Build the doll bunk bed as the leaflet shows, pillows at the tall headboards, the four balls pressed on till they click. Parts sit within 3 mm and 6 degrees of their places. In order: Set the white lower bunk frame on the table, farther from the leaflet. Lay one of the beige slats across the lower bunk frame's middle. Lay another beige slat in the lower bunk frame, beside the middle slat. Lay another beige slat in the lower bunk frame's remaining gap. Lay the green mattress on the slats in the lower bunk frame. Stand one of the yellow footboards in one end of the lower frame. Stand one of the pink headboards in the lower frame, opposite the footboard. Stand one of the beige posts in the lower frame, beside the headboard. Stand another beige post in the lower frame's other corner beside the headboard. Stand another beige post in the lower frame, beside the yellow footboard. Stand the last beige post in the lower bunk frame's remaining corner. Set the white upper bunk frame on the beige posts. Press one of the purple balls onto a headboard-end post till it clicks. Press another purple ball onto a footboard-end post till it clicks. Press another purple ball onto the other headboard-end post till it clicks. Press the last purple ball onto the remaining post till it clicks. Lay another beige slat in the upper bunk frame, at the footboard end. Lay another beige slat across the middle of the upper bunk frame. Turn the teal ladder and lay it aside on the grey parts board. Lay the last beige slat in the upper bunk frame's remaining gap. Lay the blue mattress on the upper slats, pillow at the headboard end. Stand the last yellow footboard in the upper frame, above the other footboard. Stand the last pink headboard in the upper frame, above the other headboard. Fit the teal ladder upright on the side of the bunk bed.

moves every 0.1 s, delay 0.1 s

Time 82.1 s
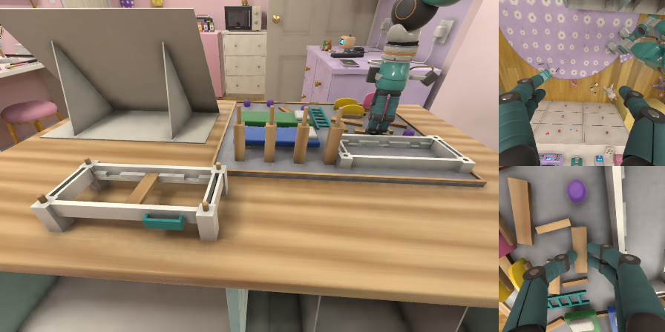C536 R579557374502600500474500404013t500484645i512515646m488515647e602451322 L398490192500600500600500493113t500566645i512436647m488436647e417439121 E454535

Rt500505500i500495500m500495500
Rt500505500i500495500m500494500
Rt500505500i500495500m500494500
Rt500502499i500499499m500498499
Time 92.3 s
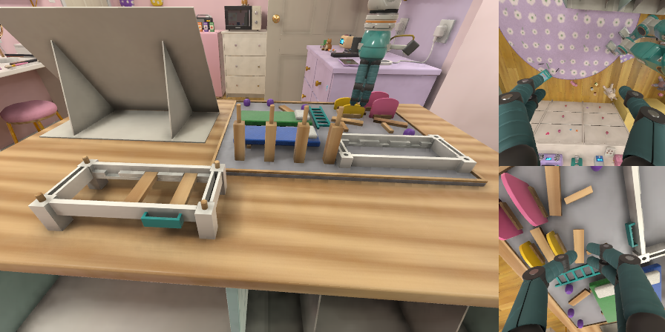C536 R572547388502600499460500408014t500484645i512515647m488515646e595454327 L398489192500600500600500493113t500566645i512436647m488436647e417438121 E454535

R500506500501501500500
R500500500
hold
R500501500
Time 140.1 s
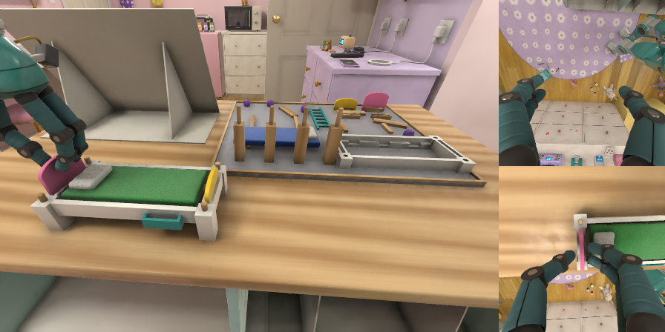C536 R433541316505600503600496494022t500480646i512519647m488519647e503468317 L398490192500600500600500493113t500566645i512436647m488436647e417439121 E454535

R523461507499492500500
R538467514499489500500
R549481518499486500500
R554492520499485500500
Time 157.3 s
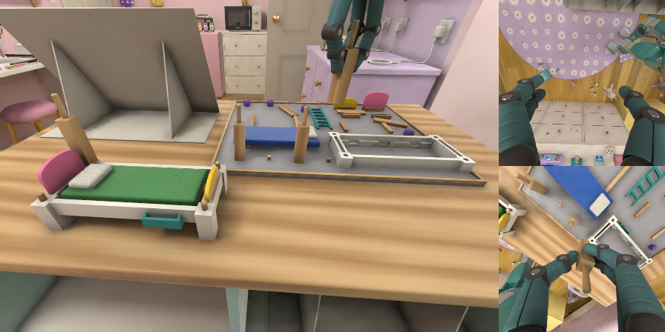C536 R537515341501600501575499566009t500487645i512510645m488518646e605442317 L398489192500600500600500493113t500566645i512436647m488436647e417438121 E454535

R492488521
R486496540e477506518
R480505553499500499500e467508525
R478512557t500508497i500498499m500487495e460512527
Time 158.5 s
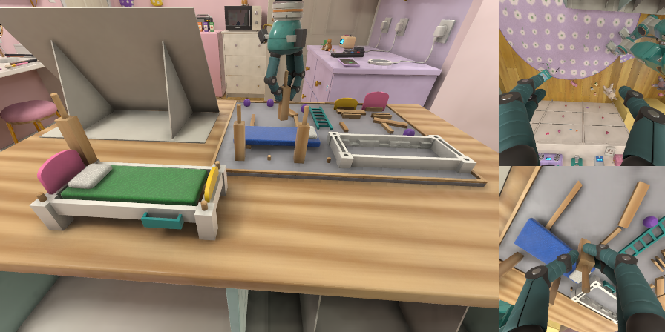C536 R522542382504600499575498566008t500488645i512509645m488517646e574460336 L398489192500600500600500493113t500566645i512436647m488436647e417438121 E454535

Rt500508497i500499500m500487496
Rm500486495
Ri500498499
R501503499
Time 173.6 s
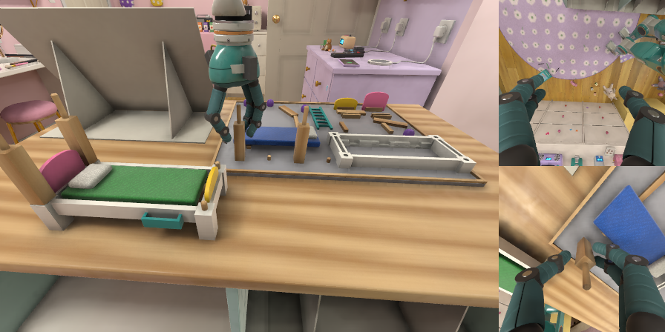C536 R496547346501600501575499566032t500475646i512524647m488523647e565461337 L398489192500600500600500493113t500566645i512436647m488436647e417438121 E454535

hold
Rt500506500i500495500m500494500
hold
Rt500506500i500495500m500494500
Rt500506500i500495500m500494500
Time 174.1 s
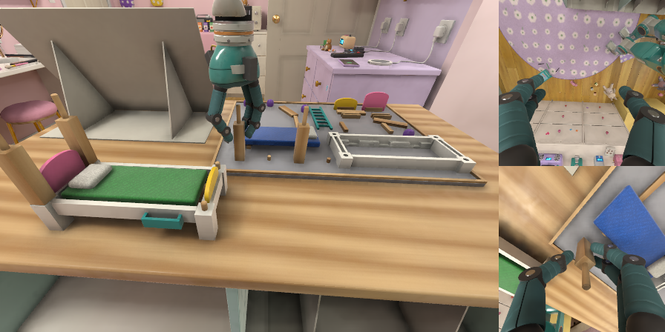C536 R496547346501600501575499566022t500480646i512520647m488519647e565462337 L398489192500600500600500493113t500566645i512436647m488436647e417438121 E454535

Rt500506500i500495500m500494500
Rt500501500i500495500m500498500
Rt500503499i500499500m500497499
Rt500508497i500495498m500492497
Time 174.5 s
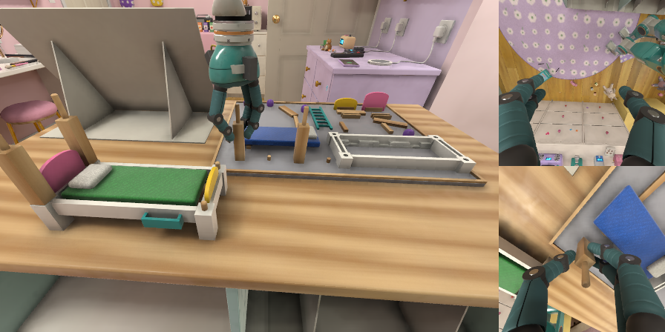C536 R496547346501600501575499567017t500482646i512516647m488516648e565461337 L398489192500600500600500493113t500566645i512436647m488436647e417438121 E454535

Rt500514494i500492496m500489495
Rt500515494i500490496m500488495
hold
R500493499t500512496i500493498m500490497
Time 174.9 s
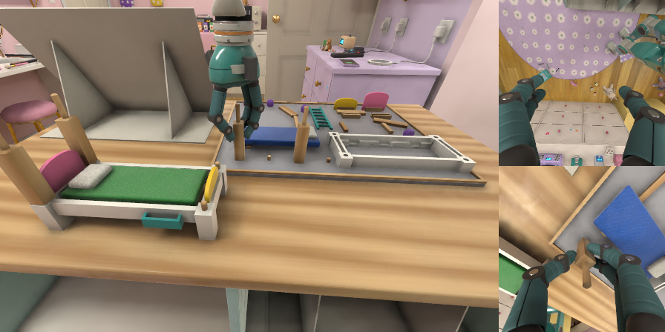C536 R496547346501600501575499566014t500484646i512515646m488515647e565462337 L398489192500600500600500493113t500566645i512436647m488436647e417438121 E454535

R500481498
R498468492
R497460482i500492497m500489496
R497466481
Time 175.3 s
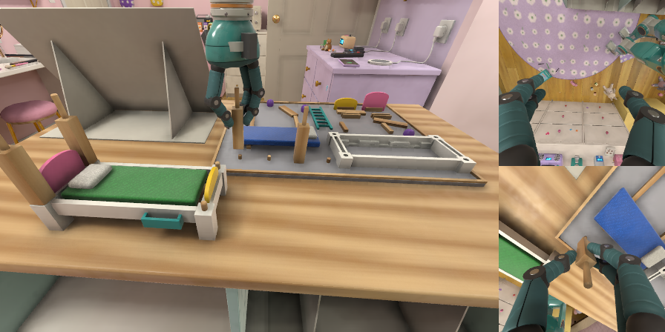C536 R495537343500600501575499566014t500484646i512516647m488516647e566458337 L398489192500600500600500493113t500566645i512436647m488436647e417438121 E454535

R498483490
hold
hold
R500500500
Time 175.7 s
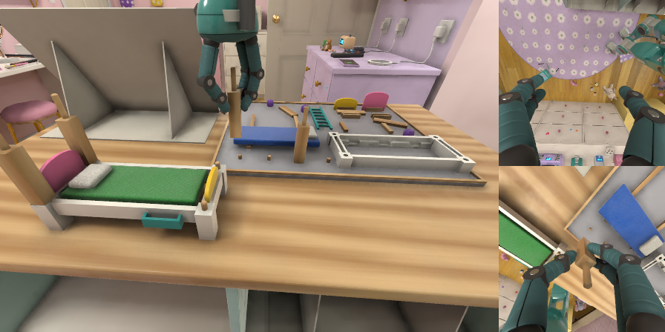C536 R494531340501600501575499566014t500484646i512516647m488516647e567454336 L398489192500600500600500493113t500566645i512436647m488436647e417438121 E454535

R498496488
R494489469
R490486453e487491500
R489489443e479492500
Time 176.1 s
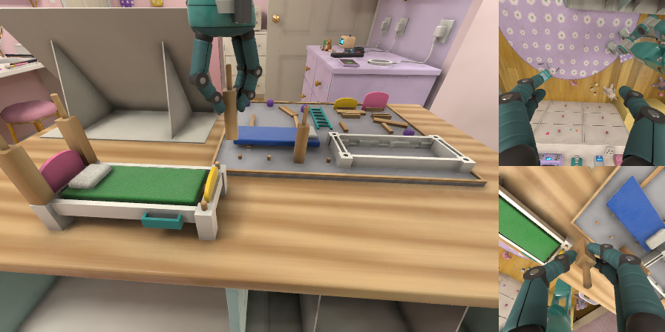C536 R492528331500600501575499566014t500484646i512516647m488516647e566454336 L398489192500600500600500493113t500566645i512436647m488436647e417438121 E454535

R489496440500501499500
R488504441
R490511453t500511495
R495518471
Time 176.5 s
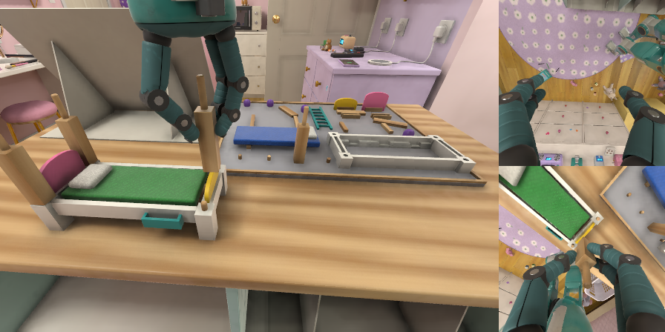C536 R488527308501600502575498566014t500484646i512516647m488516647e554452337 L398489192500600500600500493113t500566645i512436647m488436647e417438121 E454535

R498517487
R500509496
hold
hold
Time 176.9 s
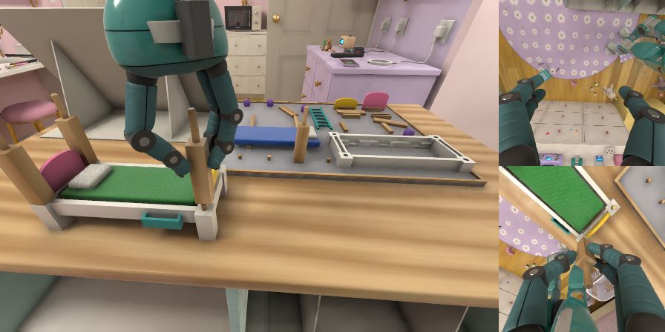C536 R486532300501600502575498566014t500484645i512515647m488516647e548456337 L398489192500600500600500493113t500566645i512436647m488436647e417438121 E454535

hold
R498502499501502500500
R497504498502504500500
R498505499502503500500
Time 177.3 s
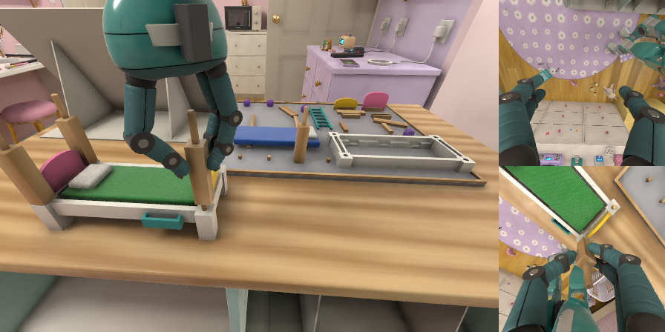C536 R486533300501600502577498564014t500484645i512515647m488516647e548456337 L398489192500600500600500493113t500566645i512436647m488436647e417438121 E454535

R500505500
R500504500
hold
hold
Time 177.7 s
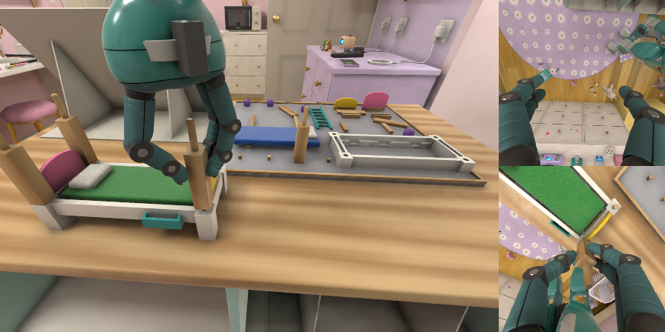C536 R485535300501600504578497563014t500484645i512515647m488516647e546458337 L398489192500600500600500493113t500566645i512436647m488436647e417438121 E454535

hold
R500503500
R500505500
R500505500
R500504500
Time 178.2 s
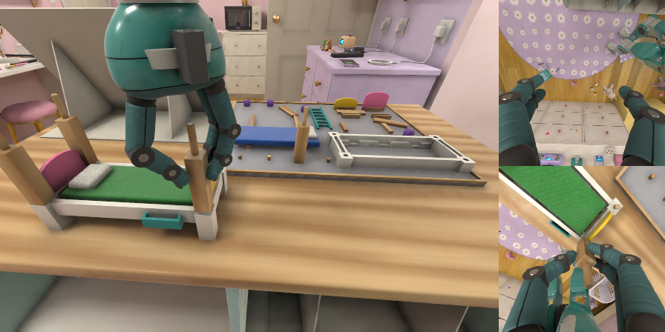C536 R485536300501600504578497563014t500484645i512515647m488516647e546458337 L398489192500600500600500493113t500566645i512436647m488436647e417438121 E454535

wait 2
Rt500509497i500494498m500491497
Rt500503499i500498499m500497499
R500500500t500499500i500501500m500501500
Rt500498500i500502500m500502500
Rt500497500i500503500m500503500
Rt500496500i500504500m500504500
Rt500494500i500506500m500507500
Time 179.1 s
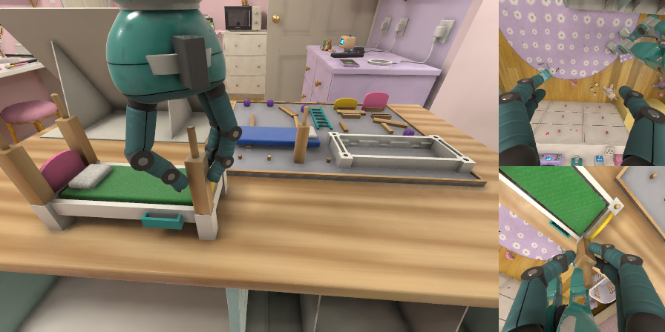C536 R485537300501600504578497563019t500482646i512518647m488518647e546459337 L398489192500600500600500493113t500566645i512436647m488436647e417438121 E454535

Ri500504500m500504499
hold
hold
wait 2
R500489500t500499500i500501500m500501500
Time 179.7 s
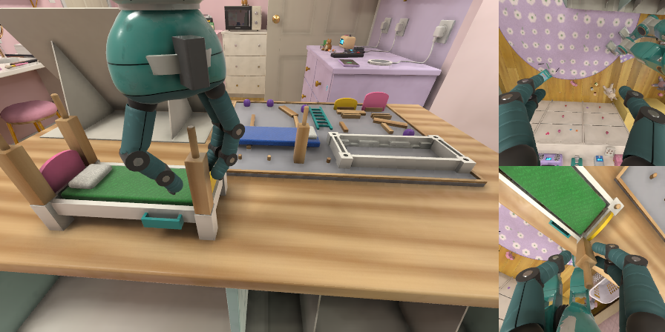C536 R485537300501600504578497563030t500476646i512523647m488523646e546459337 L398489192500600500600500493113t500566645i512436647m488436647e417438121 E454535

R500475500
R500460500e506474497
R504453502
R515459516
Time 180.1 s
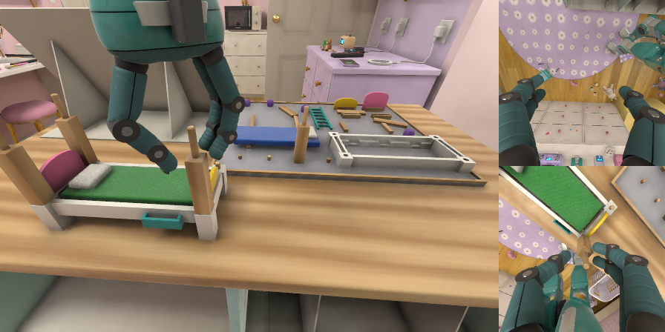C536 R485527300501600504578497563032t500475646i512524647m488524647e547453336 L398489192500600500600500493113t500566645i512436647m488436647e417438121 E454535

R528475531499499500500
R536488540
R540496543499499500500
R540500544499498499500
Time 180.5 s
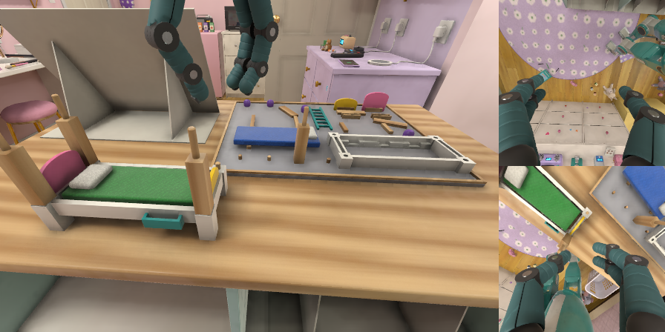C536 R494515309500600503577498563032t500475646i512524647m488524647e565446335 L398490192500600500600500493113t500566645i512436647m488436647e417439121 E454535

R539501544
R539504543500498500500
R538508542
R534518538500499500500
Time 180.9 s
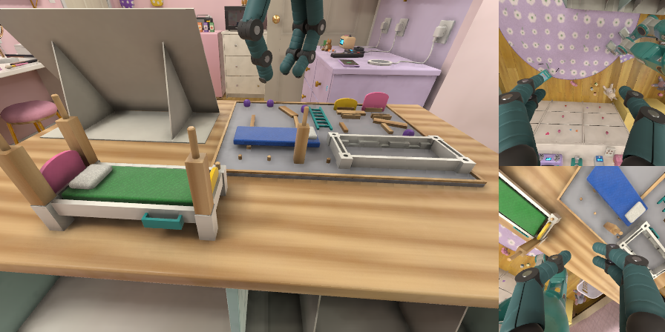C536 R513515330500600502576499565032t500475646i512524647m488524647e587446329 L398490192500600500600500493113t500566645i512436647m488436647e417439121 E454535

R528528532
R516529519500499499500
R506525508e498502502
R501514502
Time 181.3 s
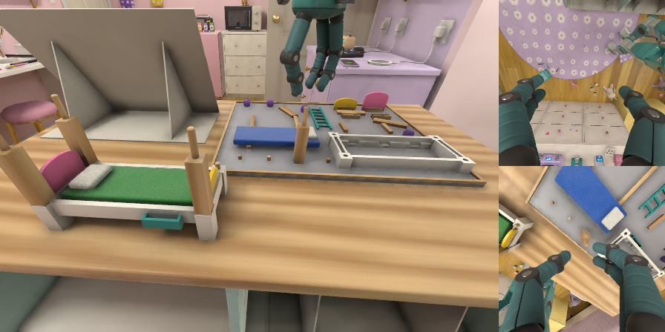C536 R525525343501600501575499566032t500475646i512524647m488524647e595447325 L398490192500600500600500493113t500566645i512436647m488436647e417439121 E454535

R500504500
hold
hold
R500510500
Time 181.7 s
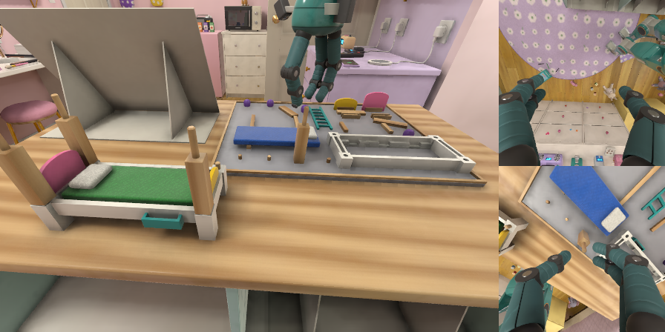C536 R526529344501600501574498567032t500475646i512524647m488524647e594447326 L398489192500600500600500493113t500566645i512436647m488436647e417438121 E454535

R500522500
R499531500
R500533500
R500530500
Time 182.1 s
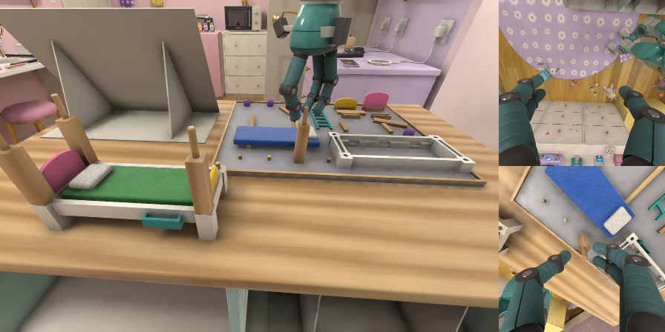C536 R526537343501600501574498567032t500475646i512524647m488524647e592450327 L398490192500600500600500493113t500566645i512436647m488436647e417439121 E454535

R500524501
R500514500
hold
hold
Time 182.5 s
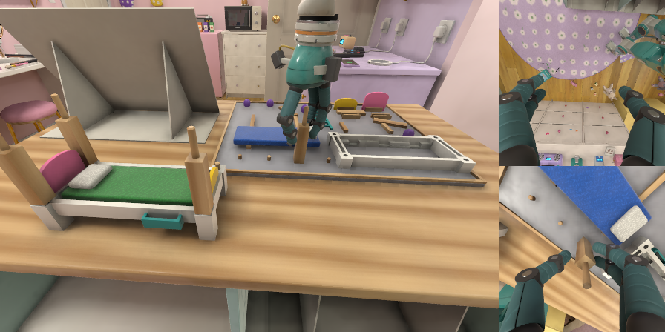C536 R526547343501600501574498567032t500475646i512524647m488524647e590454329 L398489192500600500600500493113t500566645i512436647m488436647e417438121 E454535

hold
Rt500506500i500495500m500495500
hold
Rt500506500i500495500m500495500
Rt500506500i500495500m500495500
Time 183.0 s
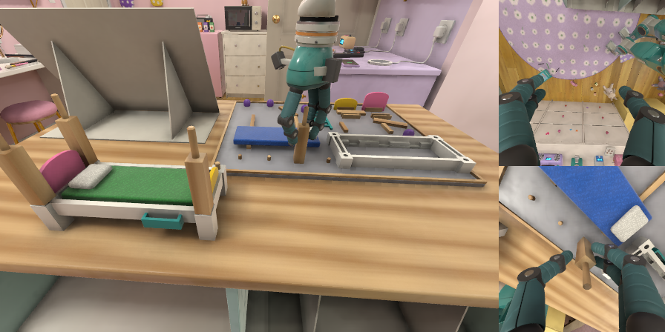C536 R526547343501600501574498567025t500479646i512521647m488521647e590454329 L398489192500600500600500493113t500566645i512436647m488436647e417438121 E454535

Rt500506500i500495500m500495500
Rt500506500i500495500m500495500
Rt500503498i500498499m500498499
Rt500509496i500494497m500493497
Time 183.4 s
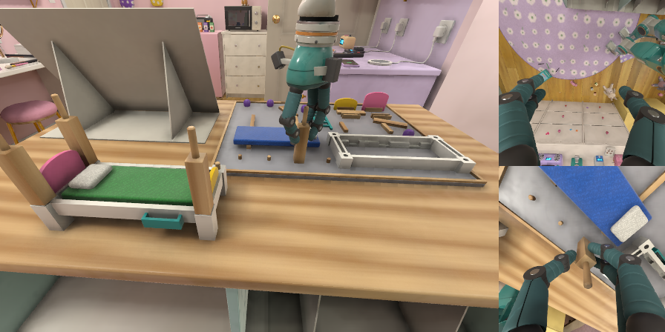C536 R526547343501600501574498567016t500484646i512517647m488517647e590454329 L398489192500600500600500493113t500566645i512436647m488436647e417438121 E454535

Rt500514493i500490495m500489495
Rt500515493i500489495m500488495
Ri500489496
R499494500m500489496
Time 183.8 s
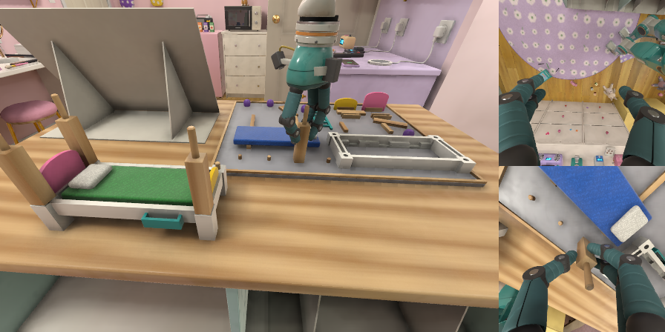C536 R526547343501600501574498567014t500485645i512515646m488516646e590454329 L398489192500600500600500493113t500566645i512436647m488436647e417438121 E454535

R499483499t500514494
R494471497
R486463491
R485469491
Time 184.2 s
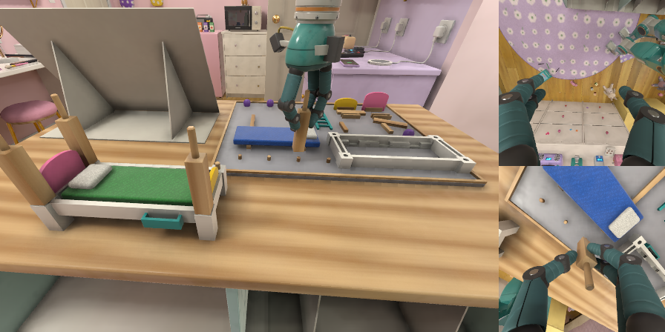C536 R524538343501600502574498567014t500485645i512515646m488516646e591451328 L398489192500600500600500493113t500566645i512436647m488436647e417438121 E454535

R491485495
hold
hold
hold
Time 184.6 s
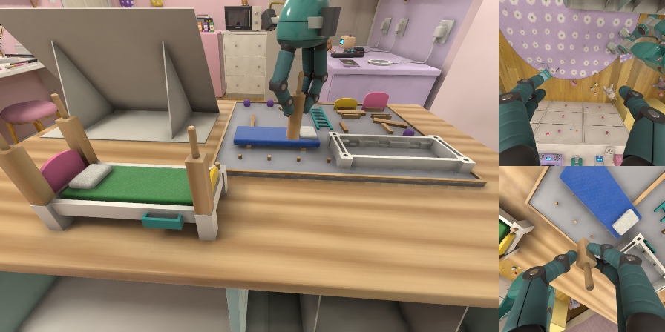C536 R521532341501600501574498567014t500485645i512515646m488516646e590450329 L398490192500600500600500493113t500566645i512436647m488436647e417439121 E454535

R483494491
R465488481
R454489474500500500500e460501514
R450493472
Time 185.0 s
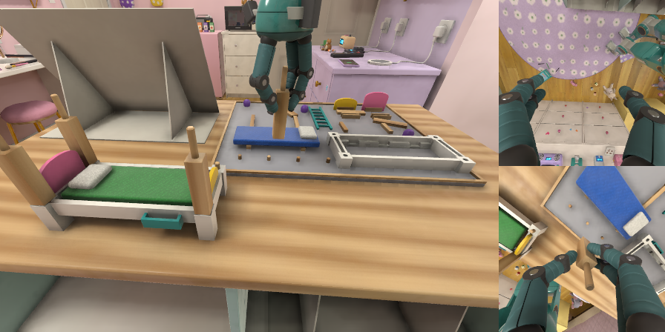C536 R511529335501600501575498567014t500485645i512515646m488516646e584451331 L398489192500600500600500493113t500566645i512436647m488436647e417439121 E454535

R450497472500501500500
R455502475
R467508482
R481513489
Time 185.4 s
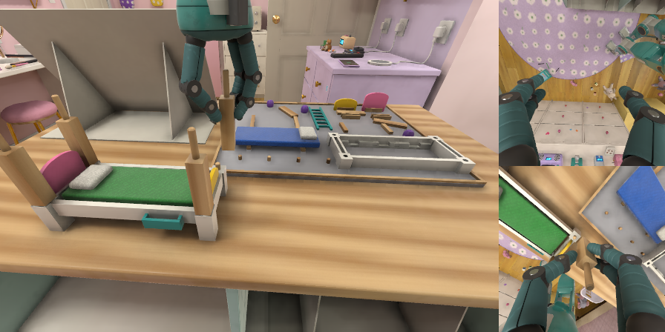C536 R490529324501600501575498566014t500485645i512515646m488516646e564453336 L398490192500600500600500493113t500566645i512436647m488436647e417439121 E454535

R492510495500500501500
hold
hold
hold
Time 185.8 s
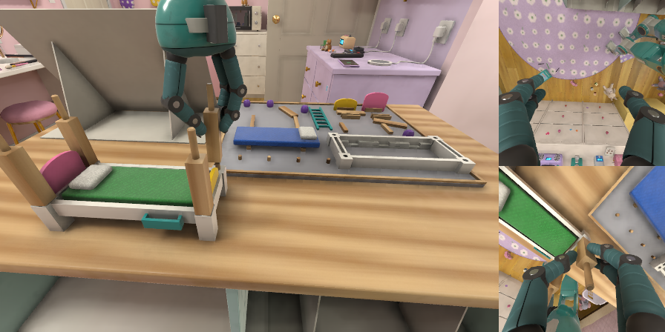C536 R487533322500600502575499566014t500485645i512515646m488516646e558456337 L398490192500600500600500493113t500566645i512436647m488436647e417439121 E454535

R500503500500503499500
R501505500501506498500
R501507500
R500506500
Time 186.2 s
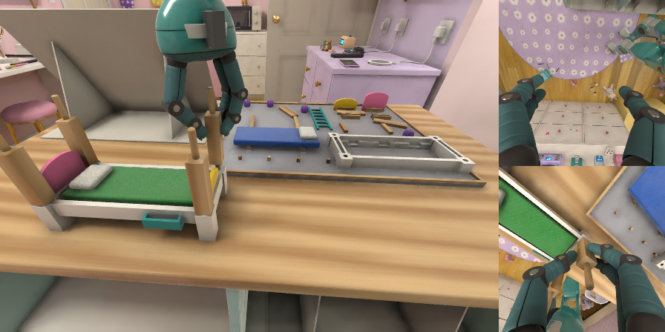C536 R487534322502600502578497562014t500485645i512515646m488516646e557456337 L398490192500600500600500493113t500566645i512436647m488436647e417439121 E454535

hold
R500501500
hold
hold
R500503500
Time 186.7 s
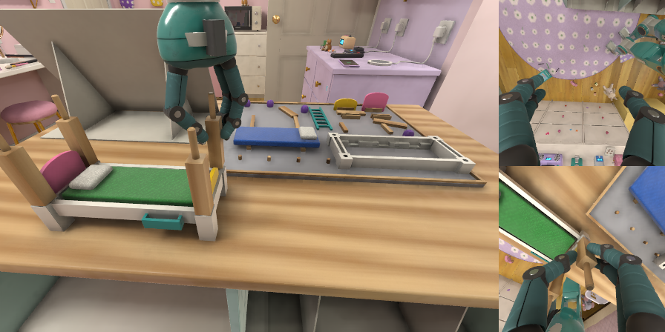C536 R487535322502600502578497562014t500485645i512515646m488516646e557457337 L398490192500600500600500493113t500566645i512436647m488436647e417439121 E454535

R500506500500499500500
R500506500
R500504500
R500502500
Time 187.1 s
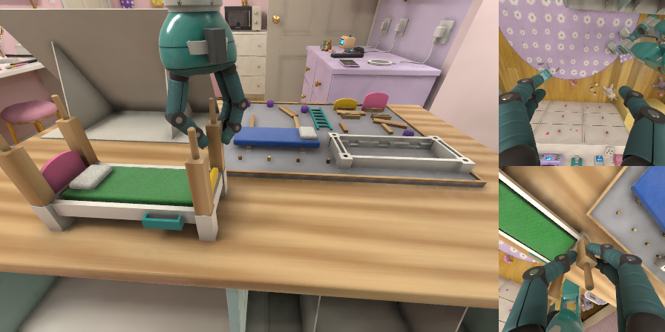C536 R487537322502600502578497563014t500485645i512515646m488516646e556458337 L398490192500600500600500493113t500566645i512436647m488436647e417439121 E454535

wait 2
Rt500507497i500495498m500494498
Rt500499500i500499500m500499500
R500500500t500499500i500501500m500501500
Rt500498500i500503500m500503500
Rt500497500i500504500m500504500
Rt500494500i500506500m500506500
Rt500494500
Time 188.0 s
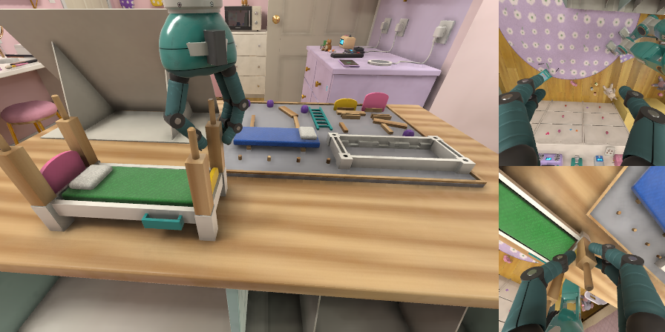C536 R487538322502600502578497563019t500483645i512518646m488519646e556458337 L398490192500600500600500493113t500566645i512436647m488436647e417439121 E454535

Rm500502500
hold
hold
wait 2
R500488500t500491500i500509500m500509500
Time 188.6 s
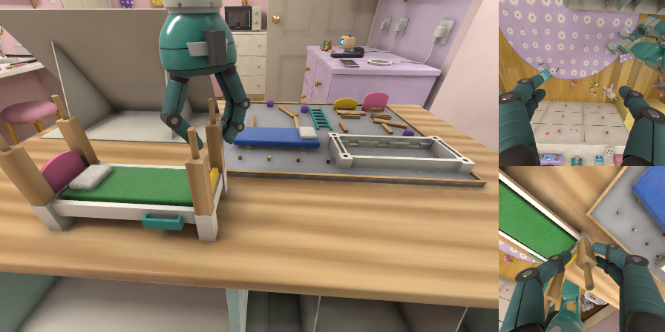C536 R487538322502600502578497563030t500476645i512523646m488523646e556458337 L398490192500600500600500493113t500566645i512436647m488436647e417439121 E454535

R501473500t500482500i500517500m500517500
R502457500t500476500i500524500m500524500e507477497
R507450501500498500500t500474500i500527500m500526500e512473496
R525460507500493500500t500478500i500526500m500526500
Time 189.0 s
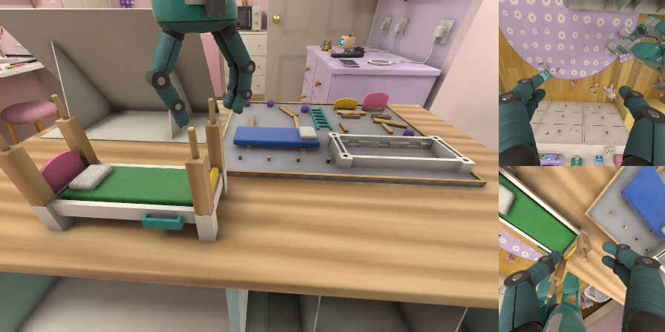C536 R488524323502600503578497563070t500456646i512542647m488543647e558453336 L398490192500600500600500493113t500566645i512436647m488436647e417439121 E454535

R545478514500488500500t500483500
R556491518499486500500
R558498518499485499500
R557501518499485499500
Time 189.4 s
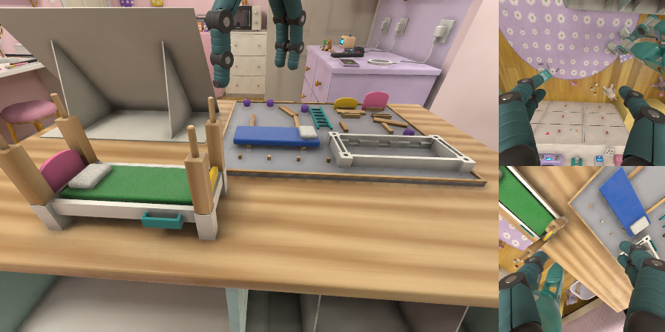C536 R507514328501600502566498575111t500436646i512563647m488564647e577446332 L398489192500600500600500493113t500566645i512436647m488436647e417438121 E454535

R557501517500485500500
R557502517500485500500
R557504518500485500500
R557508519500485500500
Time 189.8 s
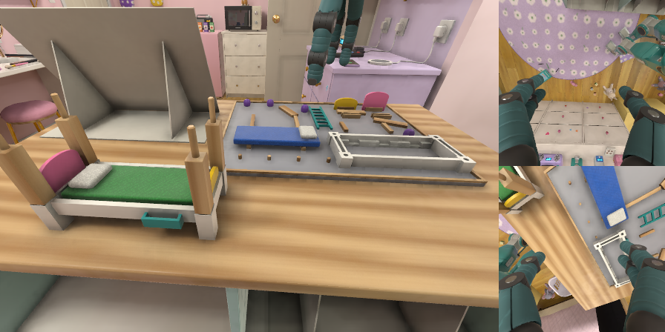C536 R532515336501600502547498588112t500435646i512564647m488564647e601443320 L398489192500600500600500493113t500566645i512436647m488436647e417438121 E454535

R557511518500485499500
R555516518500485499500e525494471
R553522517500486500500e519497476
R549530516500487500500
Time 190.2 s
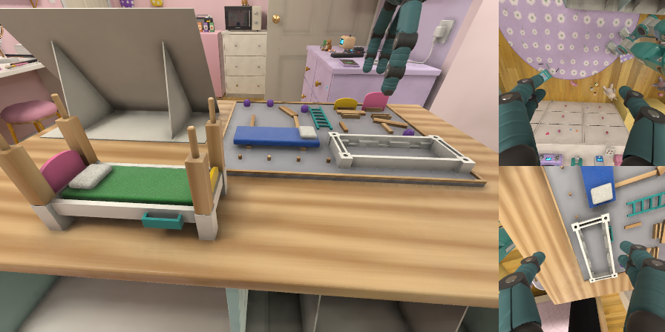C536 R557521343500600501527498596112t500435646i512564647m488564647e615439306 L398490192500600500600500493113t500566645i512436647m488436647e417439121 E454535

R544539514500488499500
R533545512500490499500
R523549508500492500500
R513544505501495500500
